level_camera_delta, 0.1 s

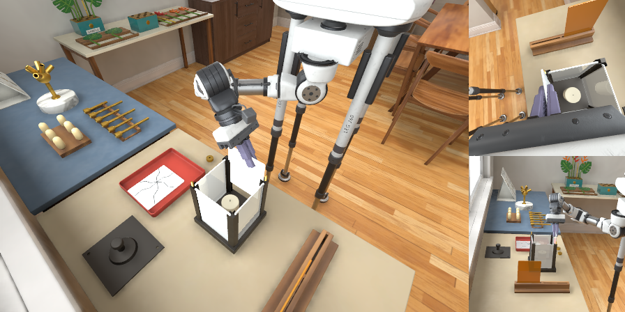R 43 437 409, 41 84 -34, -63 0 -77, 4. Base. Camera 662, 0 71 70, 100 1 0

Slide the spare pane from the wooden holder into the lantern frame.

R500539500500500500496 B500500500
